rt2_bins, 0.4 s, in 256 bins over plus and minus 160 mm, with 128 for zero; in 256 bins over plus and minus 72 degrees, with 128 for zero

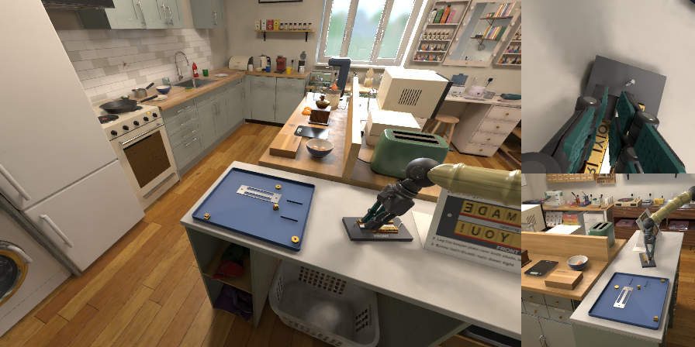R 614 -398 947, -1 35 -94, 100 -1 -1, 14. Base. Camera 138 -2 1507, 81 0 -59, -1 -100 0

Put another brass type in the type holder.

0 130 126 124 128 128 128 235 128 128 128
